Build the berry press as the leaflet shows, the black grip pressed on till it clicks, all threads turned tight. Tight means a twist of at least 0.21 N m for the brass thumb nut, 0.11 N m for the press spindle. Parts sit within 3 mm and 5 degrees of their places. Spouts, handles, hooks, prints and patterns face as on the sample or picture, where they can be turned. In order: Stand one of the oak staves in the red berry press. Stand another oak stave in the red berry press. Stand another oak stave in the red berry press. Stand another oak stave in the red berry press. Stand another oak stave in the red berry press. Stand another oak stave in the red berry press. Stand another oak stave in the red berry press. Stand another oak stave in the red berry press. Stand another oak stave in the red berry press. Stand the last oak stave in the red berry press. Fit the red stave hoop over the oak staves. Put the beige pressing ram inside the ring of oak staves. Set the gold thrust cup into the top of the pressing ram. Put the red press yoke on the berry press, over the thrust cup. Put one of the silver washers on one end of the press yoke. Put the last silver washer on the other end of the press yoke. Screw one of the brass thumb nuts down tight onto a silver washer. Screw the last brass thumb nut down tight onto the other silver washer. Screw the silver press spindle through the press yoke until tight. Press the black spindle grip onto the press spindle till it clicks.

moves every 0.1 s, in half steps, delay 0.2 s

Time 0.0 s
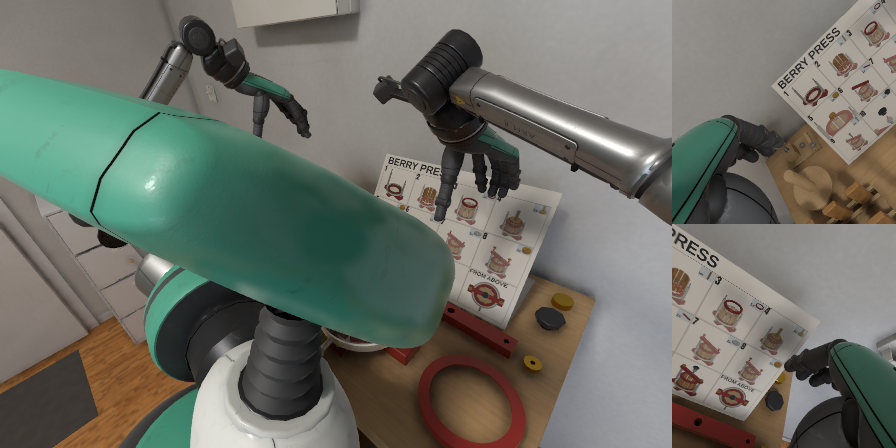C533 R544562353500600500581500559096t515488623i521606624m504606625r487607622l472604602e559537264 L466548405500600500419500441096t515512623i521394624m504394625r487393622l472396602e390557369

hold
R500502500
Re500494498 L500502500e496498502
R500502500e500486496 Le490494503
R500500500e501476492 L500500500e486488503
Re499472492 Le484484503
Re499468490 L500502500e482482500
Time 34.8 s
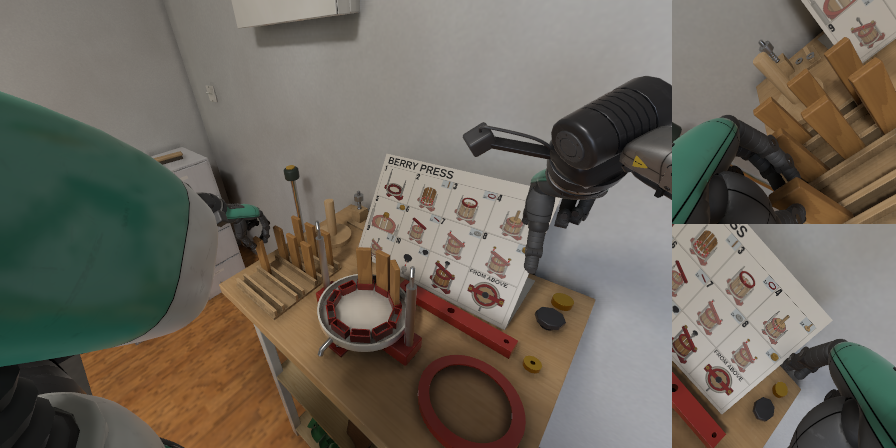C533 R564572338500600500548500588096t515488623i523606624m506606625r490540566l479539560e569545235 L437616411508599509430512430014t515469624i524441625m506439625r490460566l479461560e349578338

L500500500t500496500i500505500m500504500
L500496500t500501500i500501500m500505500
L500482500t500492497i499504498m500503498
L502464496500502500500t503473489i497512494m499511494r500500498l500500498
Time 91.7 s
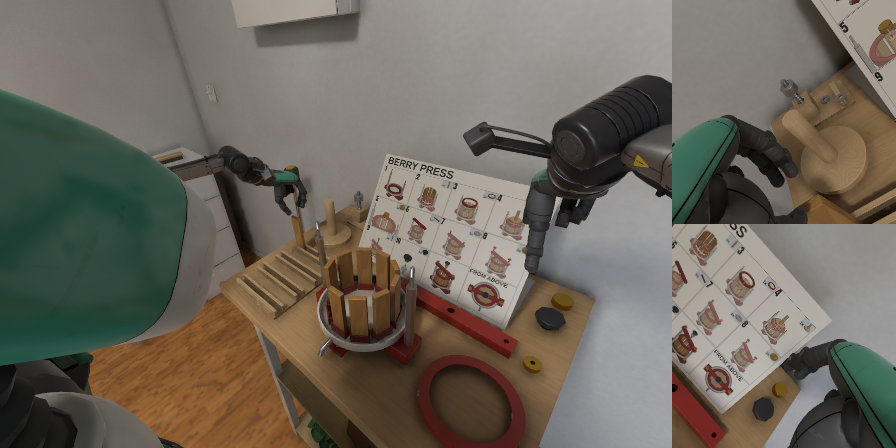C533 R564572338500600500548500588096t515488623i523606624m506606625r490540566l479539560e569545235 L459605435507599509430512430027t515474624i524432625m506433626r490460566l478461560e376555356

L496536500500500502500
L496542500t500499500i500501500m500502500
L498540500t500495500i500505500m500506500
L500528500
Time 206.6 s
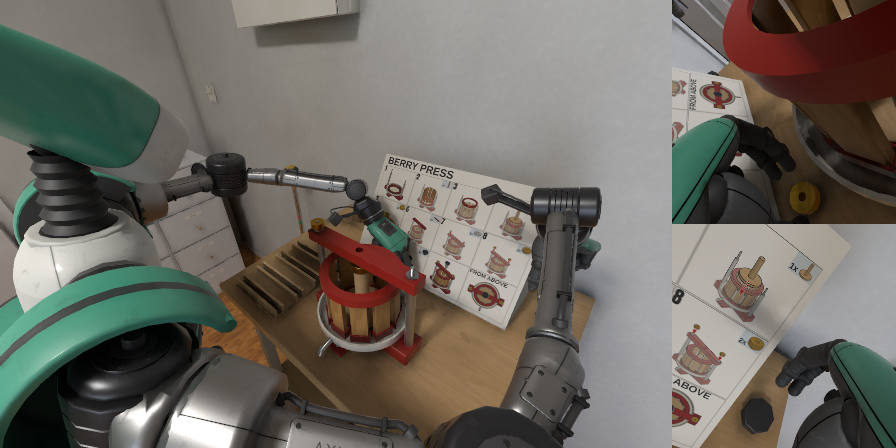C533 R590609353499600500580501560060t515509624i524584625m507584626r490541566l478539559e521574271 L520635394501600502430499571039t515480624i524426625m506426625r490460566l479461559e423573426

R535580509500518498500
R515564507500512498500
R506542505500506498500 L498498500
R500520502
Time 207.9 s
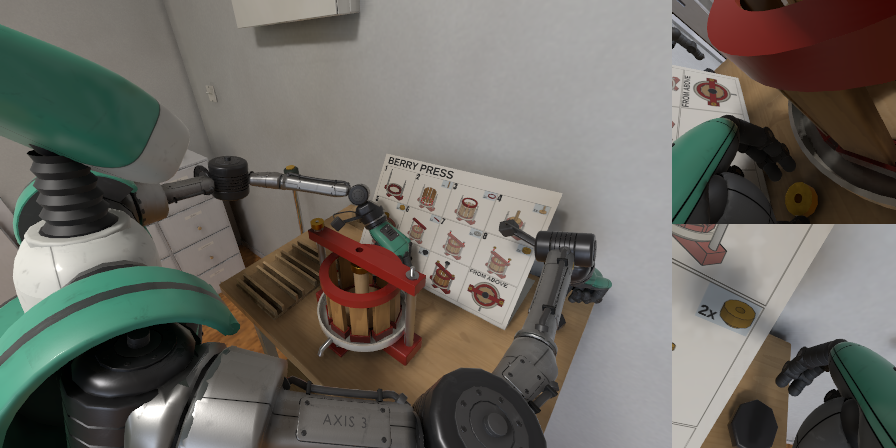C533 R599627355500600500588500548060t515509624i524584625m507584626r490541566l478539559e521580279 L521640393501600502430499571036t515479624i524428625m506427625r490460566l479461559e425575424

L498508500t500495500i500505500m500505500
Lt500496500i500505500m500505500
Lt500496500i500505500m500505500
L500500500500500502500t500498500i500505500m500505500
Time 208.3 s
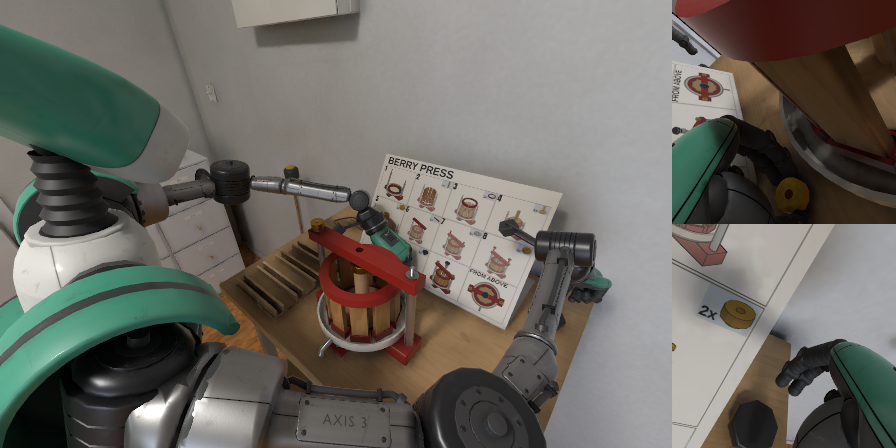C533 R599627355500600500588500548060t515509624i524584625m507584626r490541566l478539559e521580279 L521642393501600502430499571025t515474625i524434625m506433625r490460566l479461559e425577424

Lt500497499i500501499m500501499
Lt500491498i499502499m500502499r500500498l500500499
Lt501486496i499504498m500503498r500500497l500500497
Li499506498m500505498r500500497l501500497
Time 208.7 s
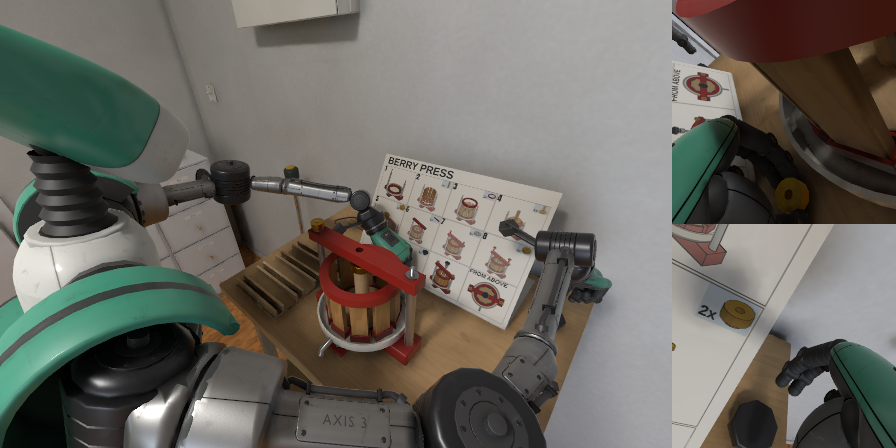C533 R599627354500600500588500548060t515509624i524584625m507584626r490541566l478539559e521580279 L521642393500600502430499571024t515473624i524435625m506434625r490460566l479461559e425577423

Lt501487497m500506498r500500497
Lt501488497i499507499r500500497l501499498
Lr500500497l500500498
Lr500500497l500500498
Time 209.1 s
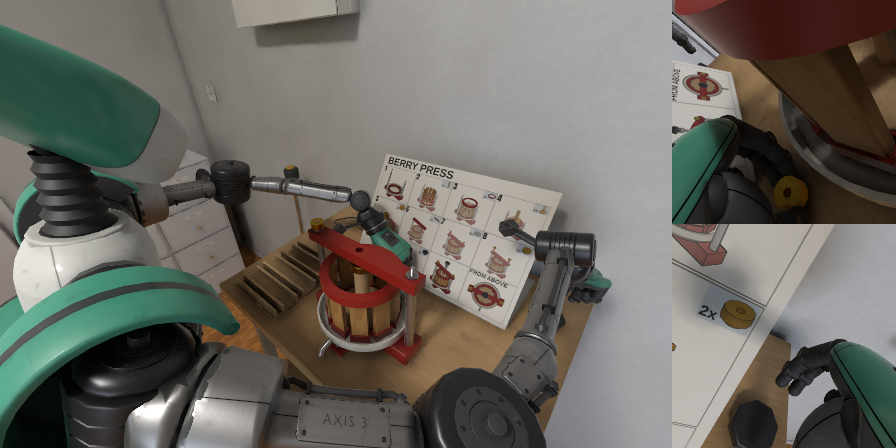C533 R599627355500600500588500548060t515509624i524584625m507584626r490541566l478539559e521580279 L521642394500600502430499571022t515472624i524435625m506434625r490460562l479461556e425577423

L500496500r500500497l500500498
L502482498
L506466497e504478502
L517446489500494500500r500499498l500499499e512466497
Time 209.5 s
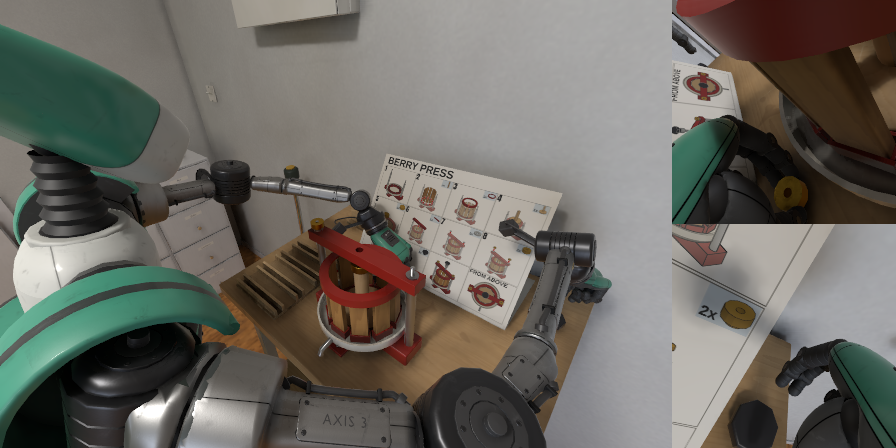C533 R599627355500600500588500548060t515509624i524584625m507584626r490541566l478539559e521580279 L521641393500600502430499571022t515472624i524435626m506434625r490460559l479461553e425576423

L530432481500488500500e519460490
L537420469500476500500e521450486
L533418465502468500500r499499499l500499499
L526418462502462500500
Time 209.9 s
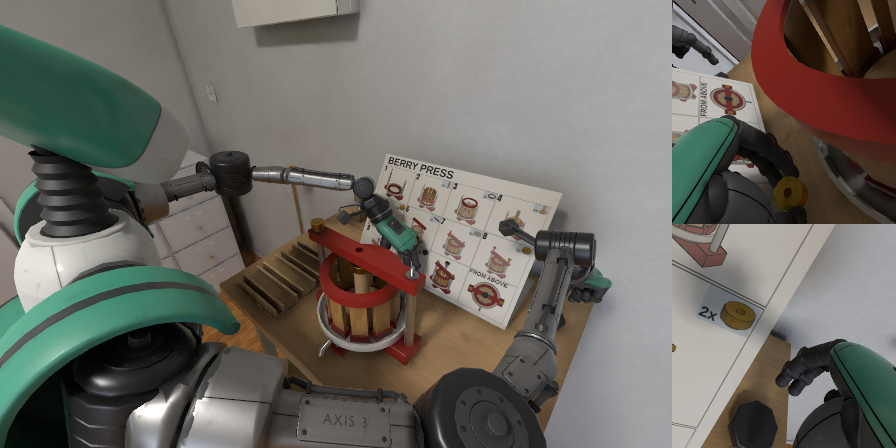C533 R599627355500600500588500548060t515509624i524584625m507584626r490541566l478539559e521580279 L528626389500600502422498562022t515472624i524435626m506434625r490459557l479460552e428568422

R498500500 L520422462500462500500
L512426461500462500500r500498499
L506430458500462500500e503430484
L500432458500462500500e506426478
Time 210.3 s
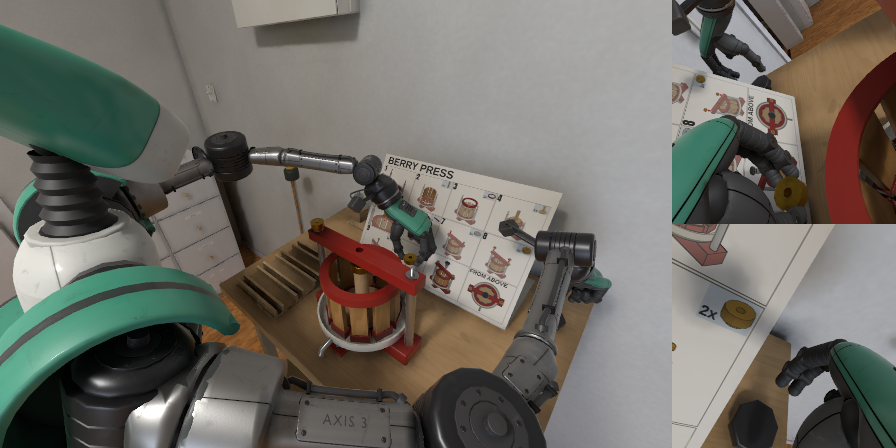C533 R599627355500600500588500548060t515509624i524584625m507584626r490541566l478539559e521580279 L531613383499600503409498542022t515472624i524435626m506434625r490458556l478459551e431556419

L496434457500462502500e507430472
L494436455500462502500e501436472
L490438455500462500500e503440468
L486442453500462500500e503440462
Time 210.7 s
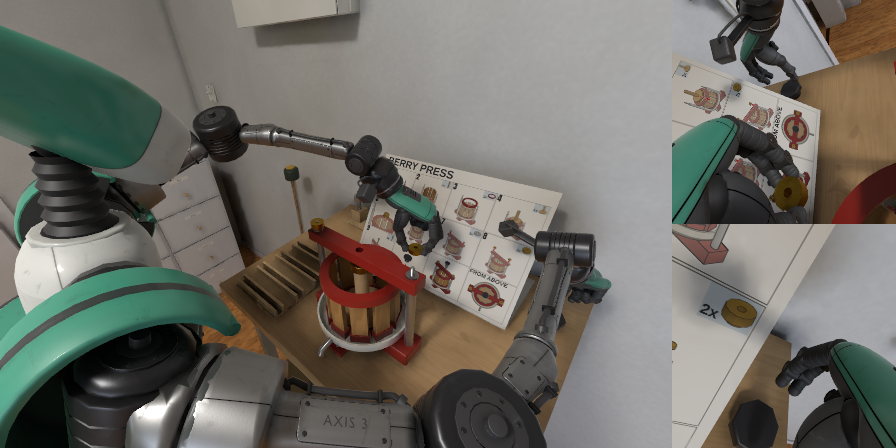C533 R599627355500600500588500548060t515509624i524584625m507584626r490541566l478539559e521580279 L531598373499600503401498513022t515472624i524435626m506434625r490457556l478459551e431542415

L486440451498462500500e504440456
L483444446498462502500
L481442442500462502500
L480448436500462502500e513468449
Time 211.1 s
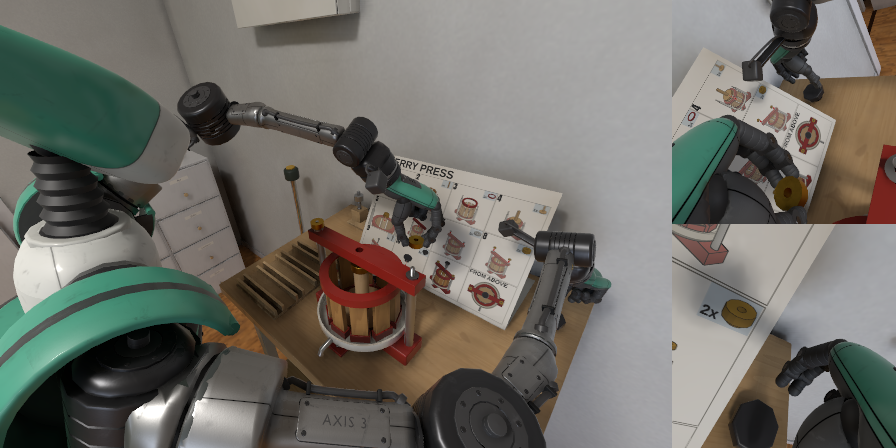C533 R599627355500600500588500548060t515509624i524584625m507584626r490541566l478539559e521580279 L528588365499600502401499490022t515472624i524435626m506434625r490457556l478459551e432530406

L478454432500462502500e522492454
L480472432500466502500e530510459
L484490436500472502500e534522461
L490506453500482500500e527520470
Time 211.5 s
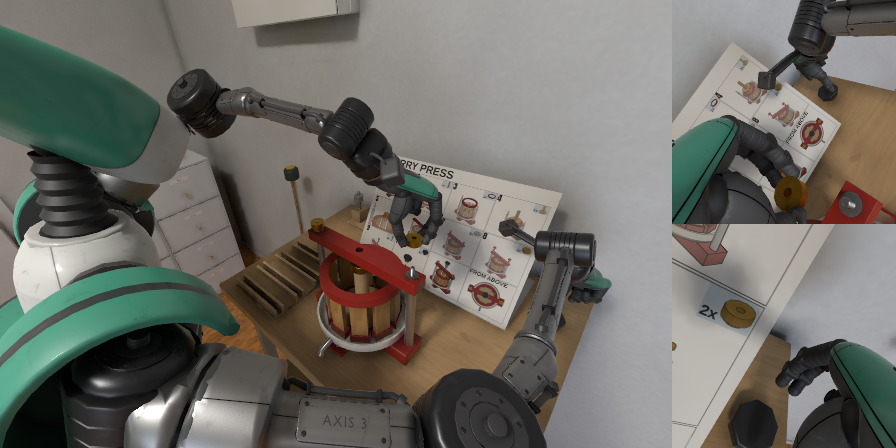C533 R599627354500600500588500548060t515509624i524584625m507584626r490541566l478539559e521580279 L524579351498600501407498464022t515472624i524435626m506434625r490457556l478459551e435527397

L495514471500488500500e520520482
L497510488e513512489
hold
hold
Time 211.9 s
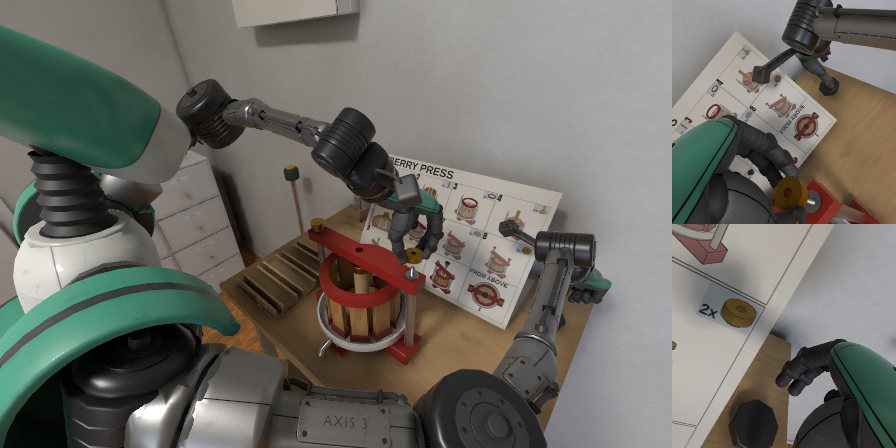C533 R599627355500600500588500548060t515509624i524584625m507584626r490541566l478539559e521580279 L523581344498600501411498455022t515472624i524435626m506434625r490457556l478459551e440530393

hold
L500502500500500498500
L500506502499500494500
L500510504499500492500
L498510504497500492500e496512522
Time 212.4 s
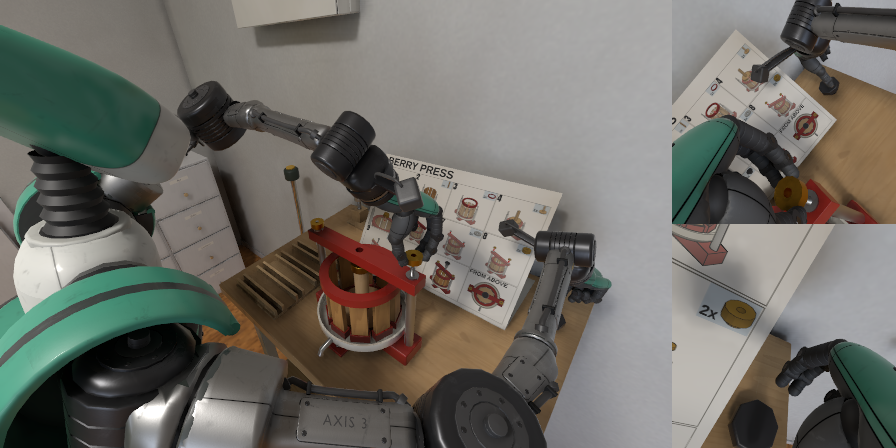C533 R599627354500600500588500548060t515509624i524584625m507584626r490541566l478539559e521580279 L523582344500600501410500455022t515472624i524435626m506434625r490457556l478459551e439531393

L498508502499500494500e500518518
L498508500e503518512
L500508500e503514506
L500506500e502506502
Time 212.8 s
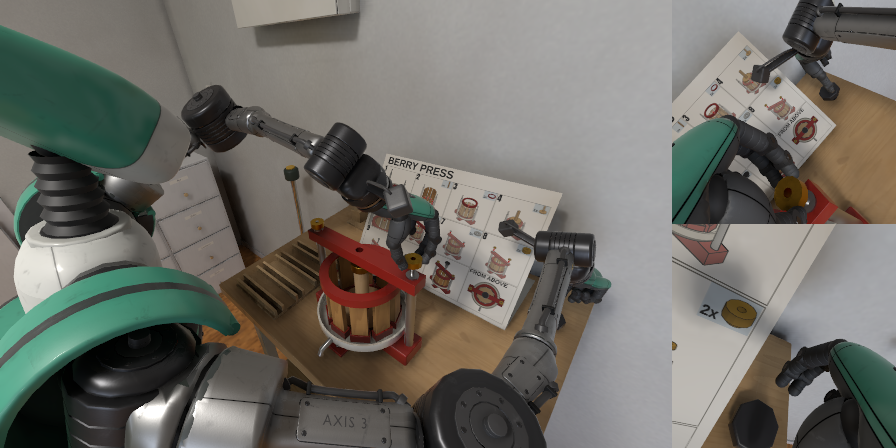C533 R599627355500600500588500548060t515509624i524584625m507584626r490541566l478539559e521580279 L523583345504600500410503456022t515472624i524435626m506434625r490457556l478459551e439533397

L500506500
L500506500
L500508500
L500508500
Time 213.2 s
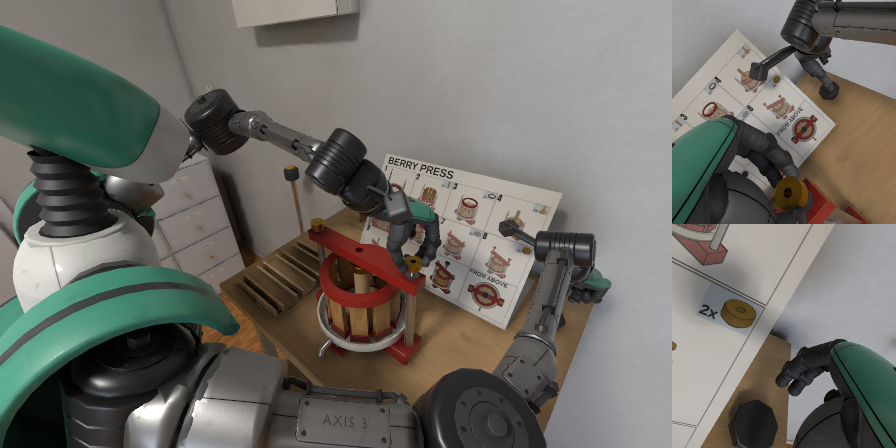C533 R599627355500600500588500548060t515509624i524584625m507584626r490541566l478539559e521580279 L523585345503600500410503456022t515472624i524435626m506435625r490457556l478459551e440534397

L500508500
L500508502e501514508
Le504512504
L500502502
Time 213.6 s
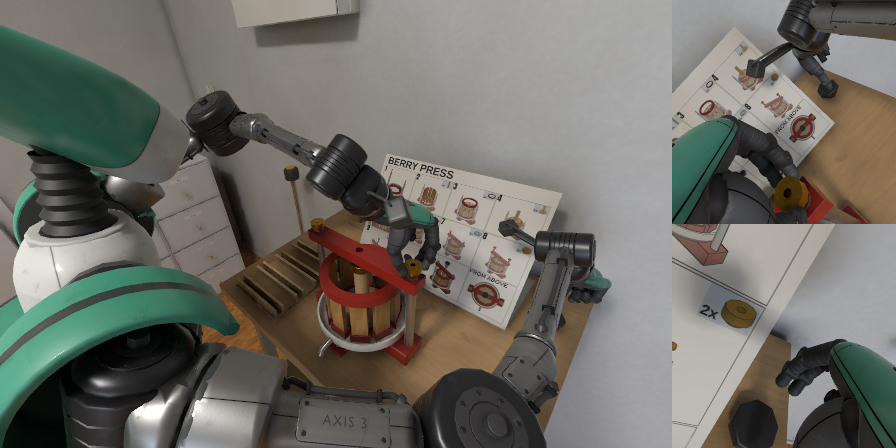C533 R599627354500600500588500548060t515509624i524584625m507584626r490541566l478539559e521580279 L523587344504600500410503456022t515472624i524436626m506435625r490457556l478459551e440536397

L500500500
hold
hold
R500500500 L500500502
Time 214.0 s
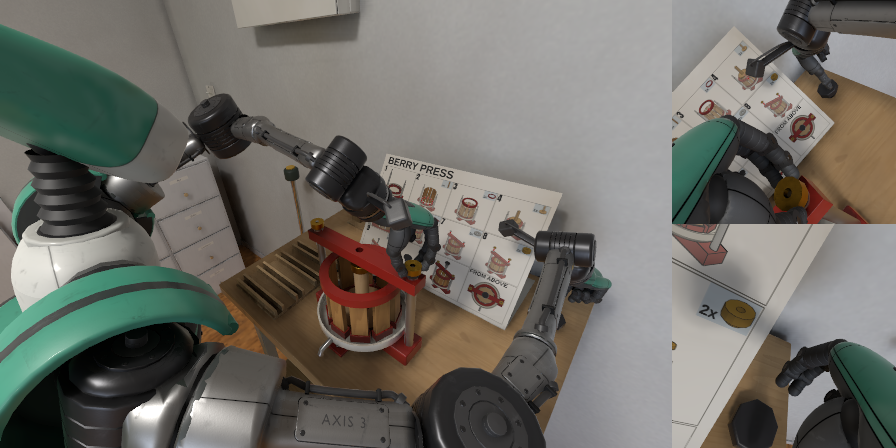C533 R599627355500600500588500548060t515509624i524584625m507584626r490541566l478539559e521580279 L523587344503600500410503456022t515472624i524436626m506435625r490457556l478459551e441536397

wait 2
L500500502500546498500t501484496i499508498m500507498
L500498500502592498500t502473490i498513495m500512495r500500501
L500498502504614496500t503466485i498517493m499516493e473544572
L500498500504612496500t502470488i498515494m499514494
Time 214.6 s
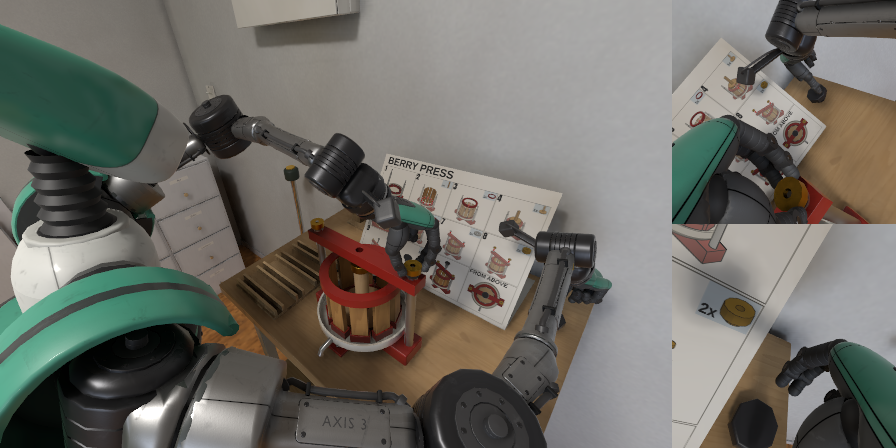C533 R599627354500600500588500548060t515509624i524584625m507584626r490541566l478539559e521580279 L523587344503600500401503484021t516471624i524436625m506435625r490457556l478459551e438540404

L500498500502608496500t500488497i499506499m500506498r500500499
L500498500502606496500t500502500i499499500m501500500r500500499
L505498514502584498500t500502500i499499500m501499500
L513498537502544500500t499502500i499498500m500498500
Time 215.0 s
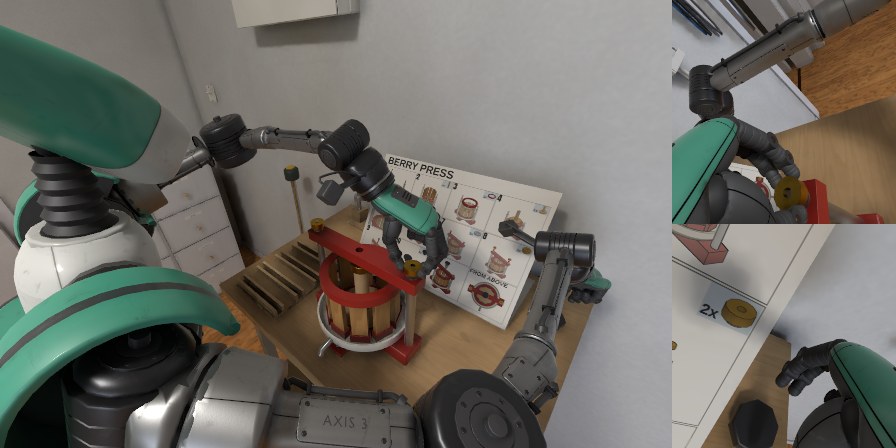C533 R599627354500600500588500548060t515509624i524584625m507584626r490541566l478539559e521580279 L523587344503600500417503556022t516472624i524435626m506434625r490457556l478459551e437551412

L499498528502510502500t499502500i500499500m500498500e493498507
L465500485502490502500t499504500i499501499m500497500
L460500448500486500500t500503500i499504499
L493500443500486500500i499507498
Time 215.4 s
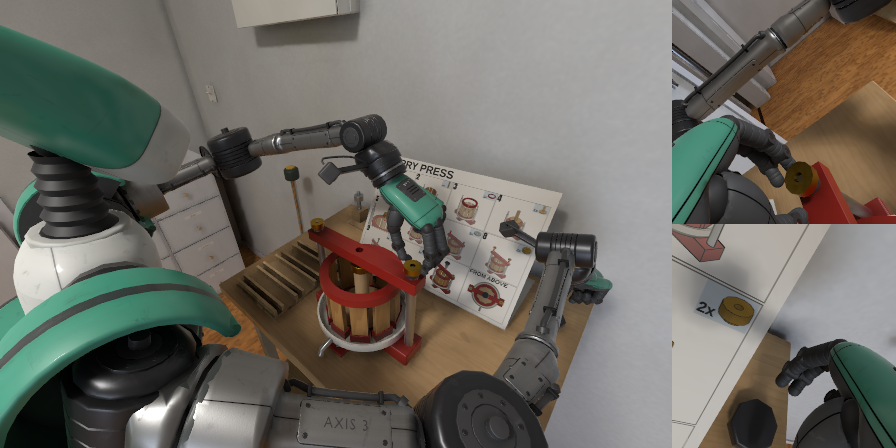C533 R599628354500600500588500548060t515509624i524584625m507584626r490541566l478539559e521580279 L522587347503600501428501569032t516475624i524425626m506431625r490457556l478459551e437553412

L532498477500484500500i500503499
L556500525500484502500i500499500r500501502l500501501
L537502558500484500500t499500500r500503503l501502503
L500502564500484498500
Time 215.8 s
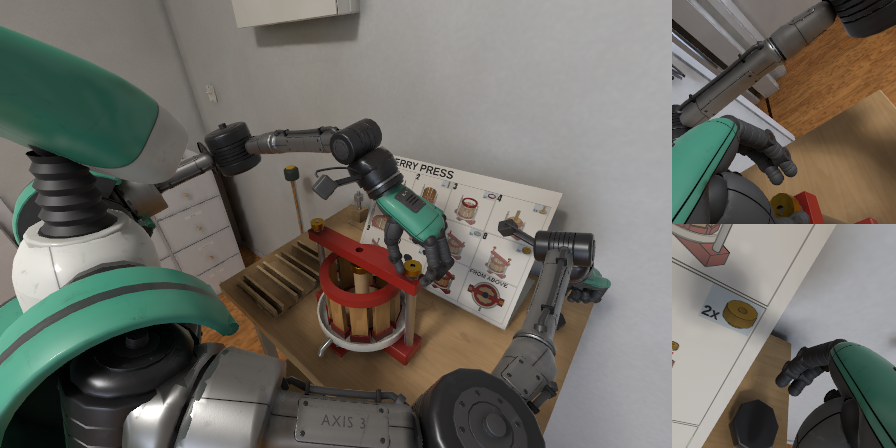C533 R598627354500600500588500548060t515509624i524584625m507584626r490541566l478539559e521580279 L526586343502600501420501560039t522484625i524431625m506430625r490458557l478459552e439552408

L464502523500486500500t495493499r500500502l500500502e468484539
L445498463500486500500t499498500m500499500r500500502l500500502
L466496431502486500500r500499504
L506498436500486502500i501506499l500500502
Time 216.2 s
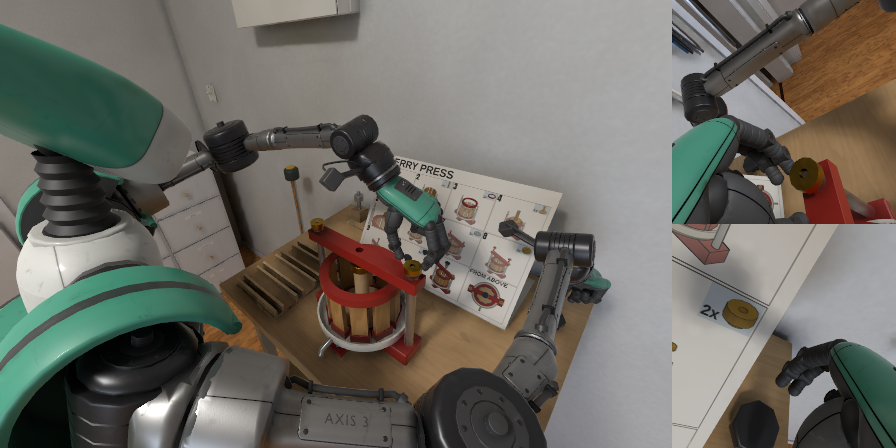C533 R599628355500600500588500548060t515509624i524584625m507584626r490541566l478539559e521581279 L521587345503600501414502551035t514476624i524425626m506427626r490460560l478461555e435549413

L538500483500486502500i500503500m500504499r500500502
L549502541500486500500i500501500r500500502l500500502
L524502566500486500500l501501502
L488502565500484498500t492495499r500500502l501500502e468488539
